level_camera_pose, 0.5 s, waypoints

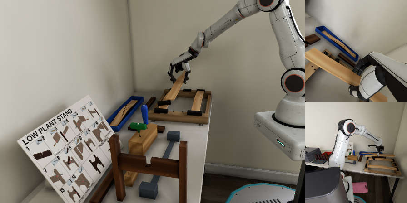R 149 415 1406, 2 99 16, -92 -4 38, 45, tips 20 33 177, 34 99 178, 9 99 178, -15 61 80, -31 59 73. Camera 614, -2 36 93, 100 5 0
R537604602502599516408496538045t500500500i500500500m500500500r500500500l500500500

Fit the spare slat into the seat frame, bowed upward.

R541624607488599505404487526030t502519496i499490498m500490497r500501500l501500500
